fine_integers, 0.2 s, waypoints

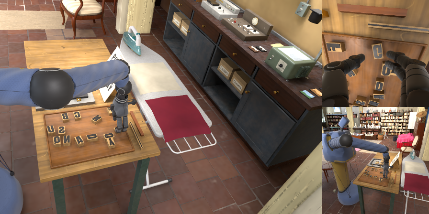R 837 -243 924, 0 10 -100, 6 -99 -10, 56, tips 0 -40 176, 15 39 178, -15 39 178. Base. Camera 507 -1172 1917, 40 65 -64, 91 -38 18
83726,-24334,92416,-30441,-941,13,5632,0,-3996,17612,1517,3889,17766,-1517,3882,17753,0,0,0

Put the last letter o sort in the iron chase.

82485,-25321,92576,-30302,4925,-163,5673,0,-4022,17615,1517,3911,17768,-1517,3905,17755,-2,-4,1
